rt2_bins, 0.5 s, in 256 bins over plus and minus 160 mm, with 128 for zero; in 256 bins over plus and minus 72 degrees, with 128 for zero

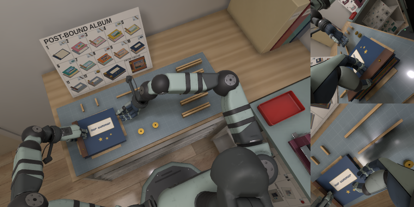R 474 136 101, 0 94 -34, 1 -34 -94, 17, tips 13 24 104, 17 54 105, 3 54 105, -11 55 102. L 456 330 60, 1 -1 -100, -1 100 -1, 20, tips 12 -23 104, 19 -56 105, 5 -56 105, -8 -36 48. Base. Camera 154 119 952, 33 -15 -93, -40 -92 1

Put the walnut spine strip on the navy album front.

0 128 128 128 128 128 128 200 128 128 128 128 128 128 128 128 128 128 128 128 128 127 123 128 128 128 237 128 128 128 128 128 128 128 128 128 128 128 128 128 128 128
